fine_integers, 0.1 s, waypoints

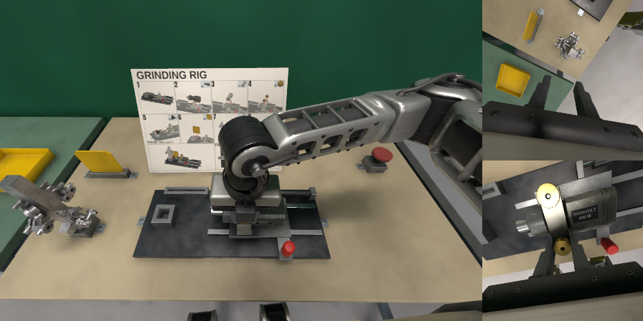R 284 -30 118, 0 0 -100, -11 -99 0, 27. L 359 410 361, 0 0 -100, -98 -18 0, 40. Base. Head -5 50. Camera 117 -7 502, 64 -6 -77, -9 -100 0
28442,-2986,11811,31349,-1670,-6,2666,35915,41019,36126,24051,-20149,20,4021,0,0,0,-927,8719

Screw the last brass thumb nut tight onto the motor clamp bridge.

28548,-2994,11822,27306,-15490,-22,1695,35944,41024,36142,23943,-20332,78,4021,3,-4,0,-901,8717
